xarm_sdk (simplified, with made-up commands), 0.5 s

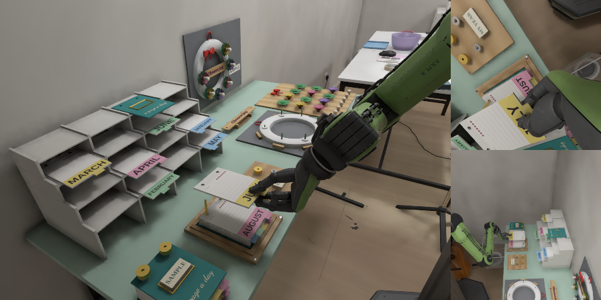R 399 -413 119, 60 -75 -28, -18 21 -96, 0, tips 16 42 123, 23 54 125, 6 53 125, -10 43 55. Base. Camera 726 -82 518, -52 -67 -53, -77 63 -5
arm.set_servo_cartesian([398.9, -412.9, 119.3, -106.2, -0.6, -140.9])
arm.set_gripper_position(0)
arm.move_thumb(16.0, 41.9, 123.0)
arm.move_index(23.1, 54.2, 125.2)
arm.move_middle(6.3, 52.9, 125.2)
arm.move_ring(-10.3, 42.9, 55.4)
base.move(0.0, 0.0, 0.0)

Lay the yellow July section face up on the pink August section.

arm.set_servo_cartesian([397.6, -411.4, 99.8, -109.0, -3.2, -140.8])
arm.move_thumb(24.0, 91.9, 83.0)
arm.move_index(16.3, 23.2, 106.1)
arm.move_middle(3.3, 24.0, 103.4)
arm.move_ring(-10.3, 43.0, 55.3)
